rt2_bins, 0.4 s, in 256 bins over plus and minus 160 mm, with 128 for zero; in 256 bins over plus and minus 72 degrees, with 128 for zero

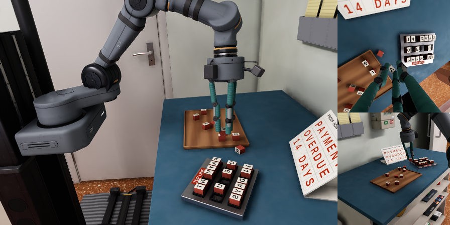R 579 -91 96, -4 -22 -97, 19 -96 21, 26. Base. Camera 457 -711 424, -6 92 -39, 100 2 -9

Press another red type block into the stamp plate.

0 121 67 129 112 121 77 255 128 128 128
